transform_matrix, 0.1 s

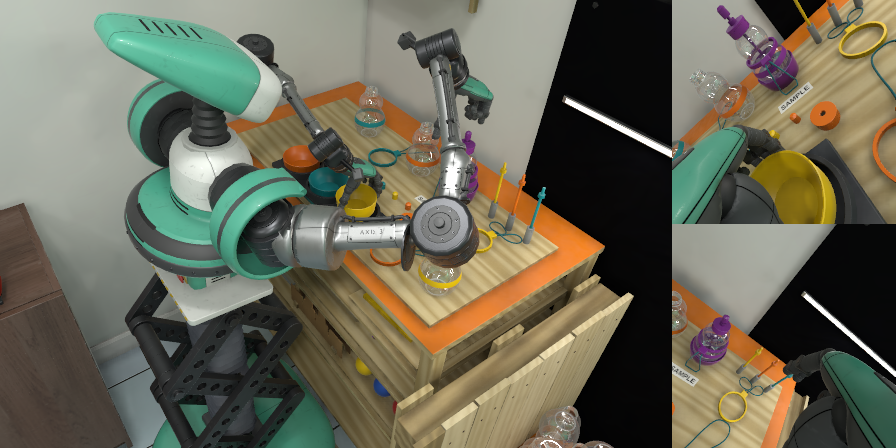R 486 -197 1245, 1 0 -100, 100 1 1, 96, tips 15 -12 123, 23 106 124, 6 106 125, -10 40 67, -22 39 60. L 405 4 952, -1 4 -100, -100 1 1, 96, tips 15 14 122, 21 -96 125, 3 -99 125, -12 -99 122, -28 -91 108. Base. Camera -295 -858 1848, 44 61 -66, 82 -57 2
right matrix: -0.006 1.000 0.006 0.486 1.000 0.006 -0.002 -0.197 -0.002 0.006 -1.000 1.245; gripper: 0.096; thumb: 0.015 -0.012 0.123; index: 0.023 0.106 0.124; middle: 0.006 0.106 0.125; ring: -0.010 0.040 0.067; little: -0.022 0.039 0.060
left matrix: -0.007 -1.000 -0.010 0.405 -0.999 0.007 0.036 0.004 -0.036 0.010 -0.999 0.952; gripper: 0.096; thumb: 0.015 0.014 0.122; index: 0.021 -0.096 0.125; middle: 0.003 -0.099 0.125; ring: -0.012 -0.099 0.122; little: -0.028 -0.091 0.108
base: 0.000 0.000 0.000

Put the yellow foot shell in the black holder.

right matrix: -0.006 1.000 0.006 0.486 1.000 0.006 -0.001 -0.197 -0.001 0.006 -1.000 1.245; little: -0.021 0.039 0.060
left matrix: -0.008 -1.000 -0.015 0.407 -0.997 0.007 0.083 0.002 -0.083 0.016 -0.996 0.938; gripper: 0.081; thumb: 0.014 0.008 0.124; index: 0.022 -0.093 0.125; middle: 0.004 -0.095 0.125; ring: -0.013 -0.098 0.122
